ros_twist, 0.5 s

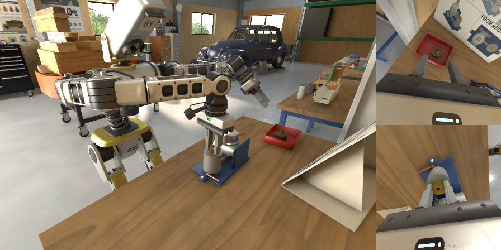R 513 3 981, 0 0 -100, -98 21 0, 27. L 527 363 1047, 68 20 -71, 29 -96 0, 50. Base. Camera 806 -445 1317, -60 67 -43, 74 67 0

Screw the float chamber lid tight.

right_twist: {linear: {x: 0.000, y: 0.000, z: 0.000}, angular: {x: 0.00, y: 0.00, z: 0.01}}
right_gripper: {position: 0.042}
left_twist: {linear: {x: 0.000, y: 0.000, z: 0.000}, angular: {x: 0.00, y: 0.00, z: 0.00}}
left_gripper: {position: 0.050}
cmd_vel: {linear: {x: 0.000, y: 0.000}, angular: {z: 0.000}}
